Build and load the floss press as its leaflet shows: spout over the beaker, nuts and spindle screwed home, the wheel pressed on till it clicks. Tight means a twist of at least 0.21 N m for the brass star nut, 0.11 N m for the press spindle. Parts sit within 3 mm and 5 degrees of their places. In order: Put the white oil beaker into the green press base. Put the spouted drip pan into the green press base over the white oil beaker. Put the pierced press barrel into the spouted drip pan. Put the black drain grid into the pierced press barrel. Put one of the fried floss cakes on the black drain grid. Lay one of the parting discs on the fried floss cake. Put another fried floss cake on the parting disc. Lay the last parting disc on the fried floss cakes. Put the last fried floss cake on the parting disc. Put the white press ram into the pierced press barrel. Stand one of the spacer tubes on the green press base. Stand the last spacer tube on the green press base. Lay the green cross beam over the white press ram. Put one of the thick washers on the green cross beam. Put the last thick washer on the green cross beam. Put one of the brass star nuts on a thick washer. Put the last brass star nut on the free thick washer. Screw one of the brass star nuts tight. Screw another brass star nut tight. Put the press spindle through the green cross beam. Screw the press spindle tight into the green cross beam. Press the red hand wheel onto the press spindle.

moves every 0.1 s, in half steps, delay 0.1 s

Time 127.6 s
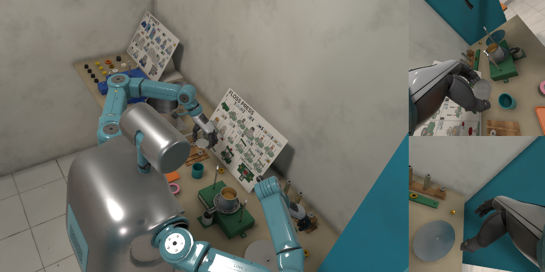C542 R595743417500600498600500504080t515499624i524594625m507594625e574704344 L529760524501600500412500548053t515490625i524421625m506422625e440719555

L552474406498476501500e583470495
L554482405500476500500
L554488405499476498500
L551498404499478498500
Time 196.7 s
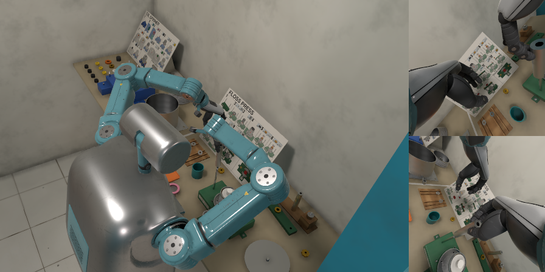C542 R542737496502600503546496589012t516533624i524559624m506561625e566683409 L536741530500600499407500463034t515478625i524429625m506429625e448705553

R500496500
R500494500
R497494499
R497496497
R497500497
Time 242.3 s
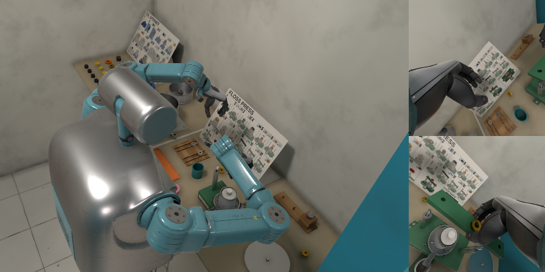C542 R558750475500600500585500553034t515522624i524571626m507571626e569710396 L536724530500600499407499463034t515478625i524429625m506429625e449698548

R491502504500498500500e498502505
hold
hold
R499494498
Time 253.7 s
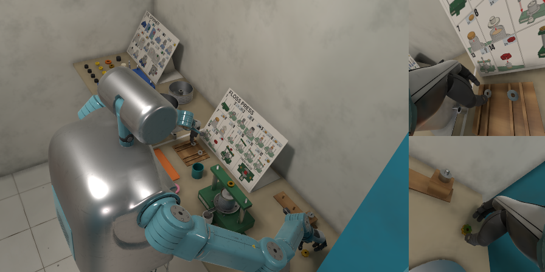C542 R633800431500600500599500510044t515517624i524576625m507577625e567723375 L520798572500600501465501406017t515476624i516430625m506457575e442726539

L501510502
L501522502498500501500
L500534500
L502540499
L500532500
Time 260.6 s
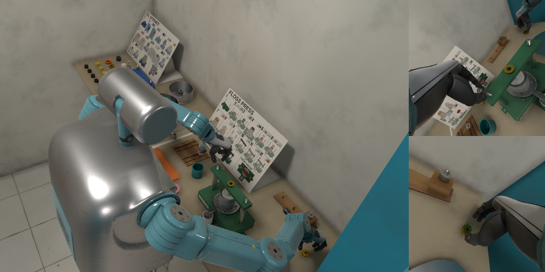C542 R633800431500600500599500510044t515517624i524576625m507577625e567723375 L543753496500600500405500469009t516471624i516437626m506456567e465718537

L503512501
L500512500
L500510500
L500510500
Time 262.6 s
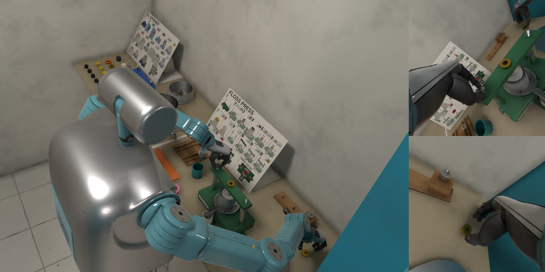C542 R633800431500600500599500510044t515517624i524576625m507577625e567723375 L543762496500600500405500469004t516468624i516441625m506456567e464721536

L500506500t499498501i500501501m500501507
L500504500i500502501
Lt499497501i500503501
L500500500t500497500i501505500
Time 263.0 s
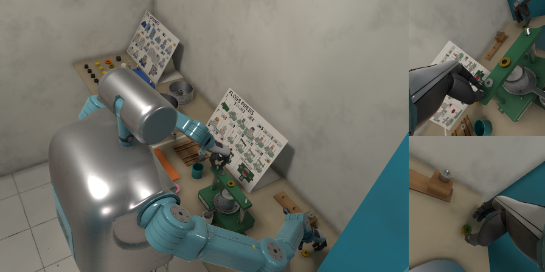C542 R633800431500600500599500510044t515517624i524576625m507577625e567723375 L543763496500600500405500469002t515466625i516442626m506457573e464722536

L500500500t500500499i501506500
Lt500496499i500503499
Lt501492498i501506498m500500498
Lt501491498m500500497
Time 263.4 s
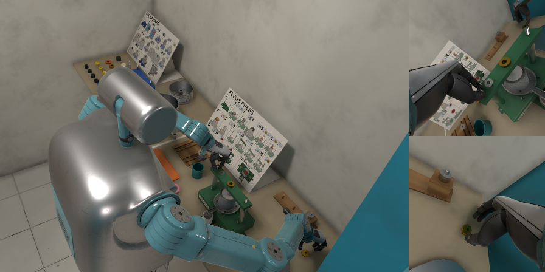C542 R633800431500600500599500510044t515517624i524576625m507577625e567723375 L543764496500600500405500469000t515466625i516446626m506457574e464722536

Lt501491498i501506498m500500497
Lm500500497
Lt500497499i500503499m500500499
Lt500501500i501500500m500500502
Lt500501500i500499500
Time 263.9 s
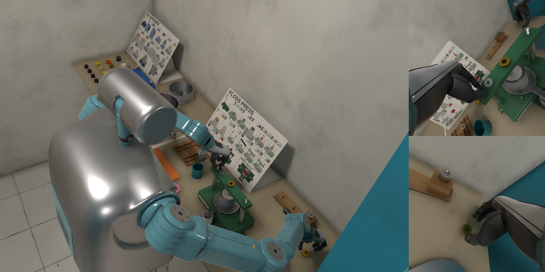C542 R633800431500600500599500510044t515517624i524576625m507577625e567723375 L543764496500600500405500469000t515464625i516446626m506457570e464722536

Lt500502500i500498500
Lt500502500i499498500
Lt500503500i499496500
Lt500507500i499490500
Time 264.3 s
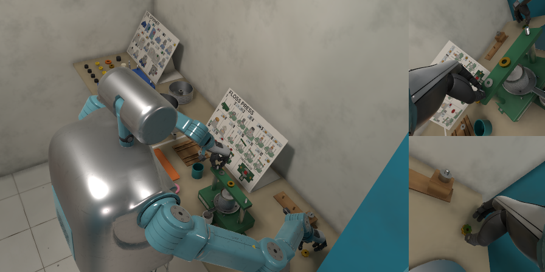C542 R633800431500600500599500510044t515517624i524576625m507577625e567723375 L543764496500600500405500469002t515467625i516444626m506457573e464722536

Lt500505500m500500501
Lt500502500
Li500498500m500500501
hold
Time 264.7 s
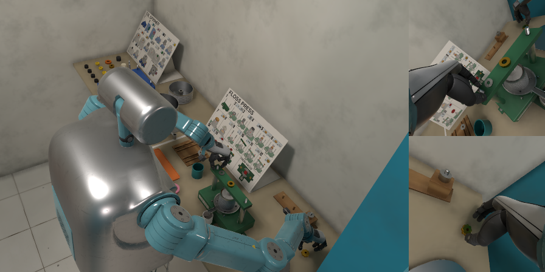C542 R633800431500600500599500510044t515517624i524576625m507577625e567723375 L543764496500600500405500469011t515472625i515435626m506457574e464722536

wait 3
L500496500
L500490500
L500478500
L500468500
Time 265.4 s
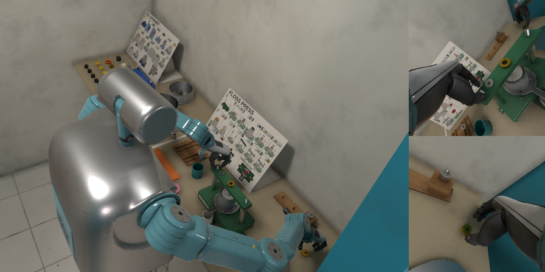C542 R633800431500600500599500510044t515517624i524576625m507577625e567723375 L543762496500600500405500469011t515472625i516435626m506457574e464721536

L500466500
L500474500
L500486500
L500494500
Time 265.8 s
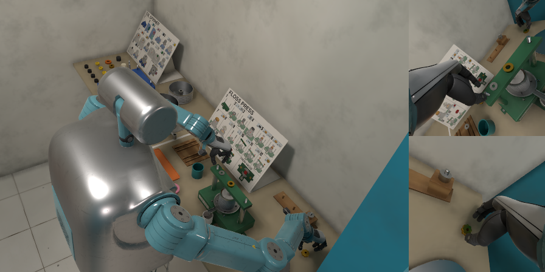C542 R633800431500600500599500510044t515517624i524576625m507577625e567723375 L543756496500600500405500469011t515472625i516435626m506457574e465719536

hold
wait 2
Lt500502500i499497500
Lt500511502i499487502
Lt500525501i499473501
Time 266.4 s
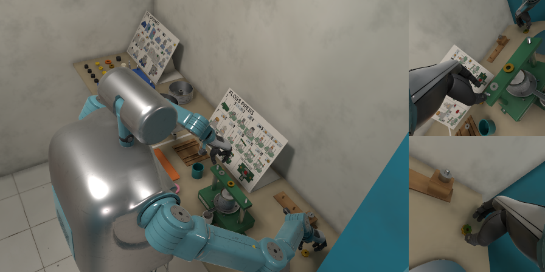C542 R633800431500600500599500510044t515517624i524576625m507577625e567723375 L543756496500600500405500469011t515472625i515434626m506457574e465719536

Lt500534499i500470499
Lt501529497i501474496
Lt500518497
hold
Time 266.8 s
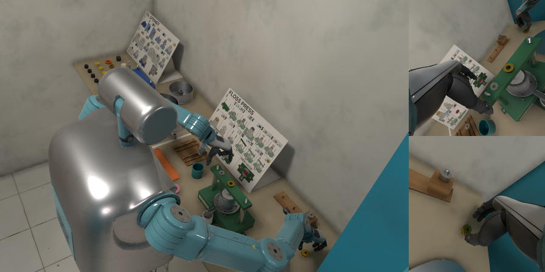C542 R633800431500600500599500510044t515517624i524576625m507577625e567723375 L543756496500600500405500469061t515505625i515401626m506457574e465719536

hold
hold
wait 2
L500500500500502500500t500498501i500502501
L503502497500508500500t500489502i500511502
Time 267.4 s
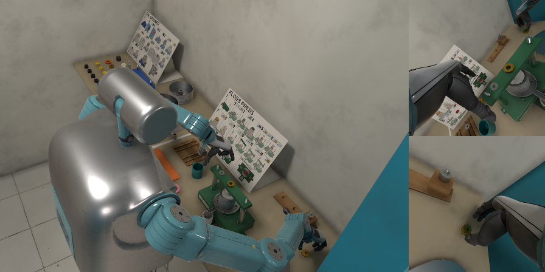C542 R633800431500600500599500510044t515517624i524576625m507577625e567723375 L543756496500600500405500469071t515512623i515395624m506457574e465719536

L506504493500514500500t500485501i500517499
L507506490500522500500i500513497
L507508490500528500500i500510490
L508510490500530500500i500510484
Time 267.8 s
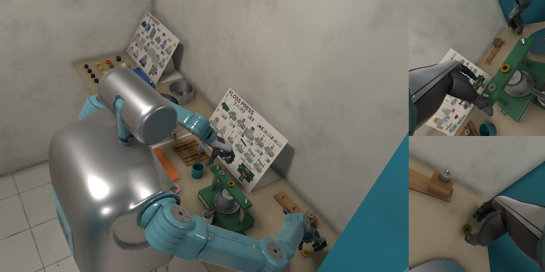C542 R633800431500600500599500510044t515517624i524576625m507577625e567723375 L544756495500600501402500479050t515499626i515411624m506457574e465719537

L508510490498530501500t500500497i501511487
L508508488497530499500t500495493i501510492
L506508489499530498500t501489485i501505498
L507508490500526500500t500489484i500504500
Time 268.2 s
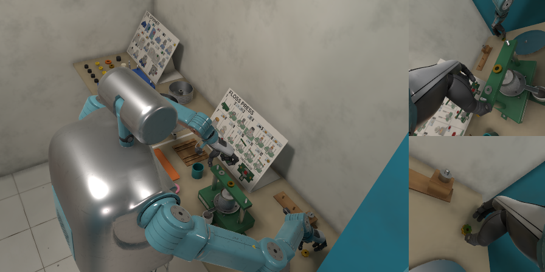C542 R633800431500600500599500510044t515517624i524576625m507577625e567723375 L546758493499600500400499499041t515496624i516424609m506457574e464718537

L506506493500520500500t500491488i500503500
L504502494t500491495
Lt499500500i501503499
L500500500t501500500i500501500
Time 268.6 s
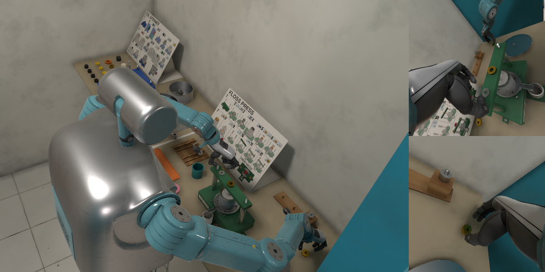C542 R633800431500600500599500510044t515517624i524576625m507577625e567723375 L547760491500600500401500516023t516481607i517430608m506457574e464717538

Lt501498499
Lt501496499
Lt500499500
Lt500498500i500503499m500500498
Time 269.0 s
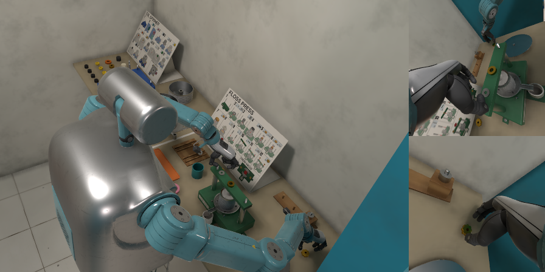C542 R633800431500600500599500510044t515517624i524576625m507577625e567723375 L547760491500600500401500516020t517479606i517431608m506457574e464717538

Li500499500m500500501
Li500499500m500500501
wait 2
L500510500e499498503
L500522500500502500500
L500536500
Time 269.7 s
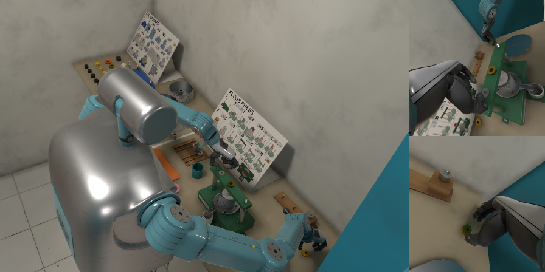C542 R633800431500600500599500510044t515517624i524576625m507577625e567723375 L547760491500600500401500516018t517476606i517430607m506457574e464717538

L500540500
L500532500
L500520500
hold
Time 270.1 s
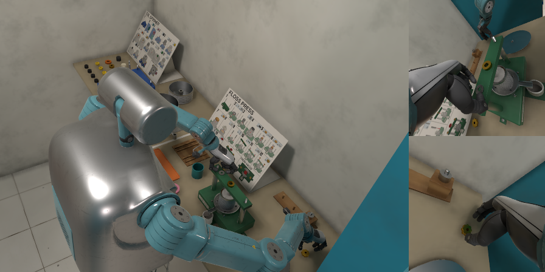C542 R633800431500600500599500510044t515517624i524576625m507577625e567723375 L547768491500600500401500517018t517476606i517430607m506457574e463720537

L500502500
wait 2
L500502500
hold
L500502500
hold
L500502500
hold
Lt501498500i500502501
Lt501495500i500504501
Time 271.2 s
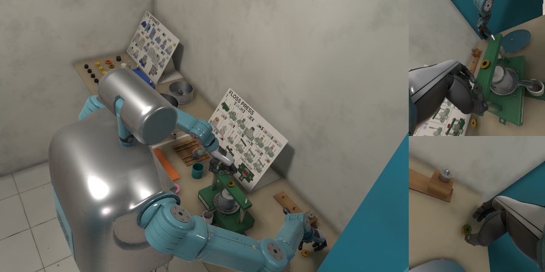C542 R633800431500600500599500510044t515517624i524576625m507577625e567723375 L547769491500600500401500517018t517476606i517431607m506457574e463721536

hold
Li500505500
Lt500498500i501505500
Li501505500
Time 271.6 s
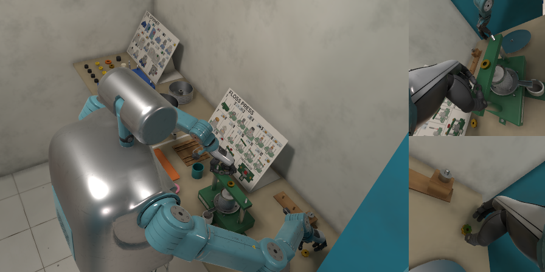C542 R633800431500600500599500510044t515517624i524576625m507577625e567723375 L547769491500600500401500517010t518471606i518436607m506457574e463721536

Lt500502500i500500501
Lt500499499i500501499m500500498
Lt500498499i500502499m500500497
Lt500497499i500504499m500500497
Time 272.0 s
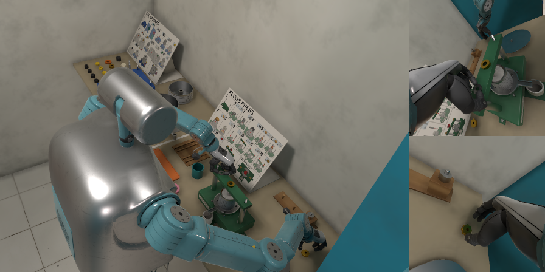C542 R633800431500600500599500510044t515517624i524576625m507577625e567723375 L547769491500600500401500517010t517472606i518437607m506457573e463721536

Lm500500497
Lm500500497
Lm500500497
L500500500m500500497
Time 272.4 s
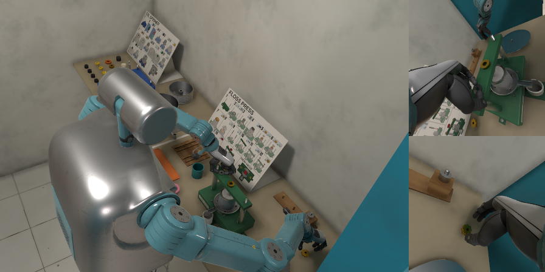C542 R633800431500600500599500510044t515517624i524576625m507577625e567723375 L547769491500600500401500517010t517471607i518437608m507456569e463721536

L500496500
L500492500m500500497
L501484502500492500500
L501474502500484500500
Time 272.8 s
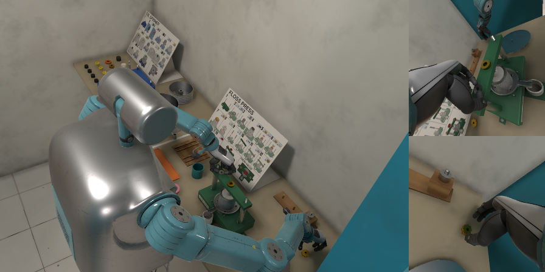C542 R633800431500600500599500510044t515517624i524576625m507577625e567723375 L547768491500600500401500516009t518471607i518437608m507456566e463721537

L496470506500478500500
L492468510500472500500
L487470515500470500500
L486472517500470500500
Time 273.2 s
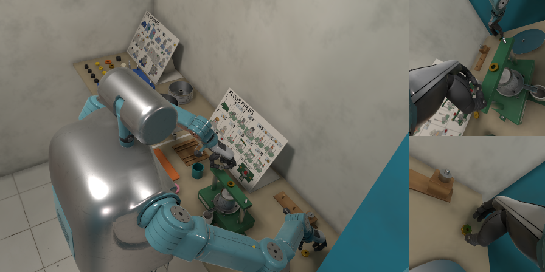C542 R633800431500600500599500510044t515517624i524576625m507577625e567723375 L546761492500600500400500498009t518471607i518437608m507456565e464720537

L486476517500470500500
L489480514500470500500
L493488508500474500500
L495492504501480502500
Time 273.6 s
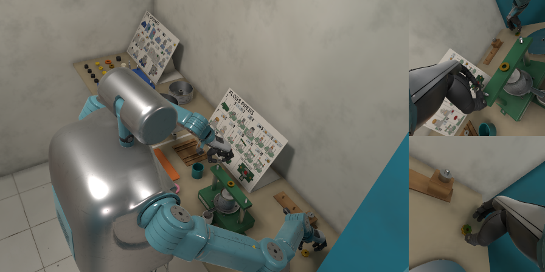C542 R633800431500600500599500510044t515517624i524576625m507577625e567723375 L543756496501600500403500476009t518471607i518437608m507456565e463719537

L496498502501490502500
hold
L500500500
hold
hold
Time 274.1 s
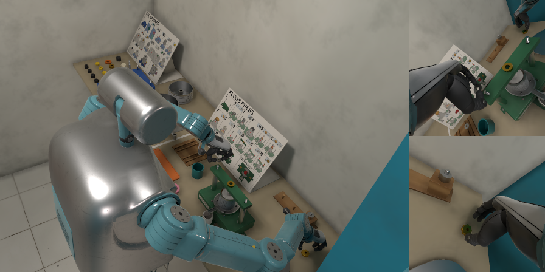C542 R633800431500600500599500510044t515517624i524576625m507577625e567723375 L543756496500600500405500470009t518471607i518437608m507456565e464720536

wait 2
L500504500
L500508500
L500510500
L500510500
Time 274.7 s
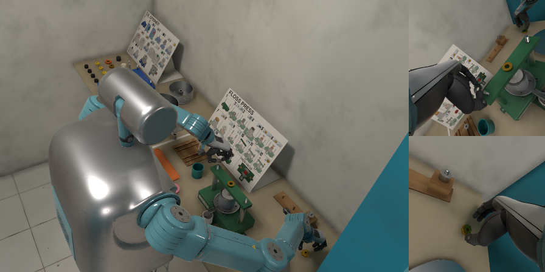C542 R633800431500600500599500510044t515517624i524576625m507577625e567723375 L543757496500600500405500470009t518471607i518437608m507456565e464720536

L500512500
L500512500
L500512500
L500510500
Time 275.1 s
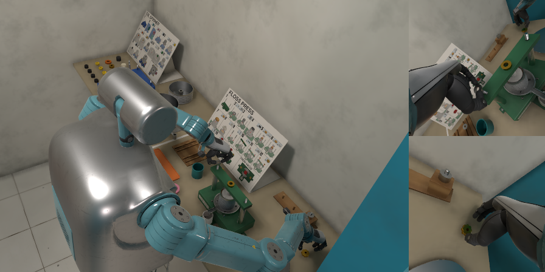C542 R633800431500600500599500510044t515517624i524576625m507577625e567723375 L543759496500600500405500470009t518471607i518437608m507456565e464721536

L500510500
L500510500
L500510500
L501510502
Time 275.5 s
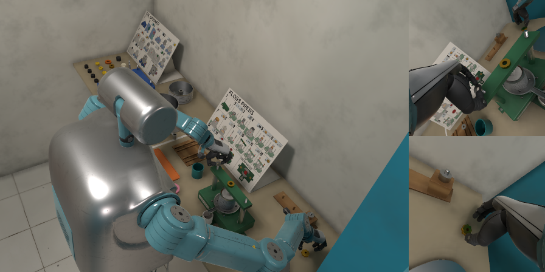C542 R633800431500600500599500510044t515517624i524576625m507577625e567723375 L543761496500600500405500470009t518471607i518437608m507456565e463722536

L501508502e501496502
L500506500
L500504500
L500504500
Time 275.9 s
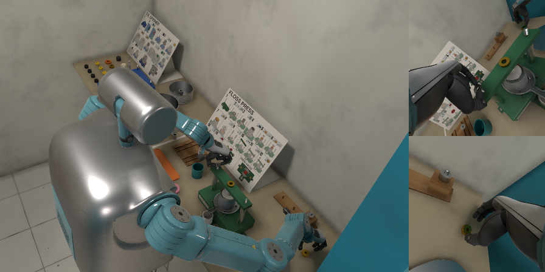C542 R633800431500600500599500510044t515517624i524576625m507577625e567723375 L543763496500600500405500470009t518471607i518437608m507456565e463722536

L500504500
L500504500
L500504500
L500506500
